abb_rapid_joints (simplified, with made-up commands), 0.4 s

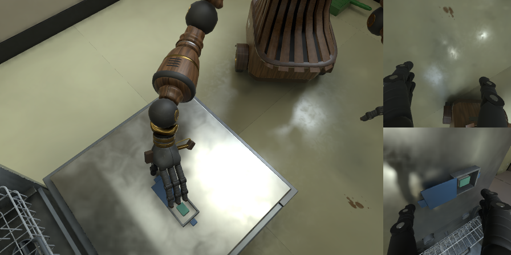R joints 27 25 62 29 -57 -52, 714 -476 74, 57 -2 -82, 65 62 44, 126, tips 0 -75 145, 23 74 147, 0 74 147, -23 74 147. L joints 6 0 110 0 -115 90, 459 237 89, 0 0 -100, 0 -100 0, 126, tips 0 76 145, 23 -74 147, 0 -74 147, -23 -74 147. Torso joints 265. Camera 902 -369 816, -46 -5 -89, -6 100 -2
T_ROB_R: MoveAbsJ [27.5,25.4,61.7,29.2,-57.0,-51.9], v10, fine, tool0;
T_ROB_R: g_MoveTo 126.1;
T_ROB_R: Set_thumb [0.0,-75.3,145.1];
T_ROB_R: Set_index [23.0,73.6,146.7];
T_ROB_R: Set_middle [0.0,73.6,146.7];
T_ROB_R: Set_ring [-23.0,73.6,146.7];
T_ROB_L: MoveAbsJ [5.6,0.0,109.6,0.0,-115.2,90.0], v10, fine, tool0;
T_ROB_L: g_MoveTo 126.1;
T_ROB_L: Set_thumb [0.0,75.8,144.9];
T_ROB_L: Set_index [23.0,-74.1,146.5];
T_ROB_L: Set_middle [0.0,-74.1,146.5];
T_ROB_L: Set_ring [-23.0,-74.1,146.5];
Set_torso [265.1];

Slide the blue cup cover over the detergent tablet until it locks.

T_ROB_R: MoveAbsJ [32.4,20.9,56.2,24.3,-55.8,-51.8], v150, fine, tool0;
